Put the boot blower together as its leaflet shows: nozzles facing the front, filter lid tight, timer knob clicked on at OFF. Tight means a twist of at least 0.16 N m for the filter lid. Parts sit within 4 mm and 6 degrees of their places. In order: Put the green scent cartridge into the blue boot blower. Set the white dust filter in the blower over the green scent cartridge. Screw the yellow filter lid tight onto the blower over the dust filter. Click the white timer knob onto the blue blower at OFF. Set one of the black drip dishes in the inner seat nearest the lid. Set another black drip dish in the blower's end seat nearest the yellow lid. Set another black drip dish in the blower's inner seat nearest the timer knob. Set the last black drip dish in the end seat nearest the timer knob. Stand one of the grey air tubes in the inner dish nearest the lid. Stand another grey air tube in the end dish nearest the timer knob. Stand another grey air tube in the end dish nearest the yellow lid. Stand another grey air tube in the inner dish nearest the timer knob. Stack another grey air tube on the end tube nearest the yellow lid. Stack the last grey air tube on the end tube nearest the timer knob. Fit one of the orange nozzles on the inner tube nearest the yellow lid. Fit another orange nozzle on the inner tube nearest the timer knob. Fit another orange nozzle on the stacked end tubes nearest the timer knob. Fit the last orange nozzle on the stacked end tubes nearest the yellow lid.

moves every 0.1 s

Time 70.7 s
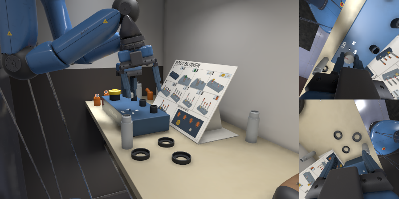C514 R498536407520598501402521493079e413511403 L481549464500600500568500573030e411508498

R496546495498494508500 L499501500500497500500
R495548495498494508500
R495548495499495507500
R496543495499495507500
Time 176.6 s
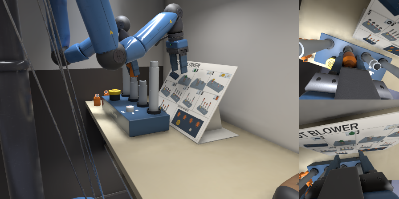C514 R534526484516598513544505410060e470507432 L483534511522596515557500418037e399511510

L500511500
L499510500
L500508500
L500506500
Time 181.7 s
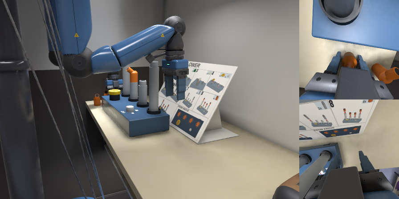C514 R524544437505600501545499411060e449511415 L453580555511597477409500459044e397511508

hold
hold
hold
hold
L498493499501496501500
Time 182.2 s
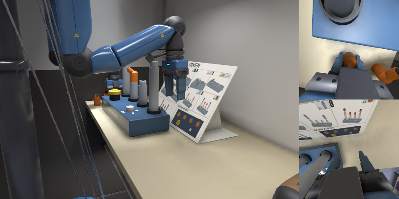C514 R524544437505600501545499411060e449511415 L453580555511597477409500458038e397511508

L495484498501491503500
L492476497501486504500
L490469496502482506500
L489462493502477507500
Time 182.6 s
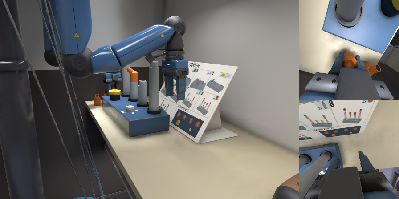C514 R524544437505600501545499411060e449511415 L450568554508598483422496438038e394511504

L489458488502473507500
L491460481501472506500
L495463474501473504500
L499467467500473503500
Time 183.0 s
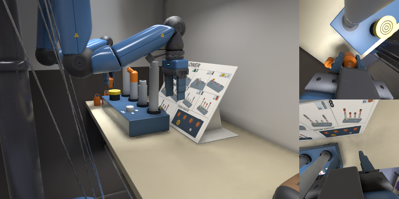C514 R524544437505600501545499411060e449511415 L446551545507599489455493411038e387509498

L503471461500473502500
L507475458500474500500
L511478456499475499500
L515480455499475498500
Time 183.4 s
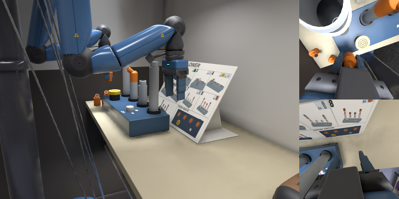C514 R524544437505600501545499411060e449511415 L450540526510599493493494400038e376507498

L518482455500476498500
L522484455500479497500
L526485456500483496500
L528485456500486495500
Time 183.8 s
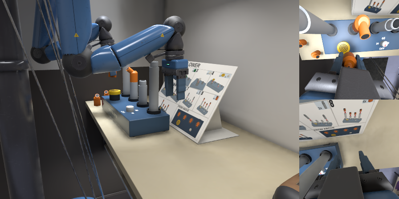C514 R524544437505600501545499411060e449511415 L460533507517599499523495403038e376508510

L529486457500489494500
L531487459500492494500
L533488463500494494500
L536492470501494495500
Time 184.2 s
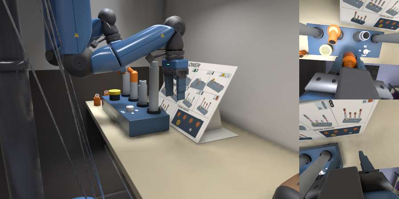C514 R524544437505600501545499411060e449511415 L473527490525597502534493406038e391511513

L538496478502495496500
L538500487502495498500
L535502494502496500500
L529503499503497501500
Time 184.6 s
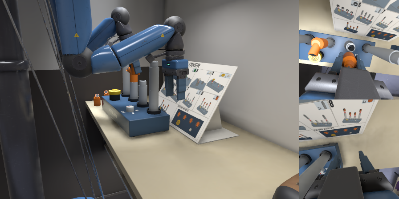C514 R524544437505600501545499411060e449511415 L487527485527596507540495409038e407510507

L522504502503497502500
L514503502
L508501501
hold
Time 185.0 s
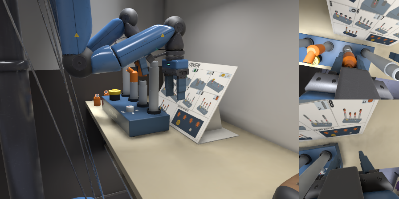C514 R524544437505600501545499411060e449511415 L495529486525596510543499410038e414509504

hold
hold
hold
L500501501501500501500
L500503502502499501500
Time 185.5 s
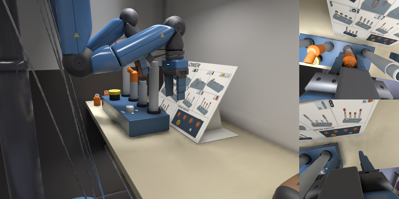C514 R524544437505600501545499411060e449511415 L495529486524596511543500410038e414509504

L500506502
L500507501501499500500
L500509501
L500511500
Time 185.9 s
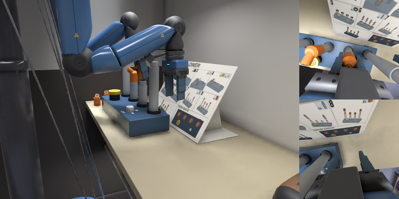C514 R524544437505600501545499411060e449511415 L495533487524596513544501410038e413510505

L500512500
L500512500
L500510500
L500508500
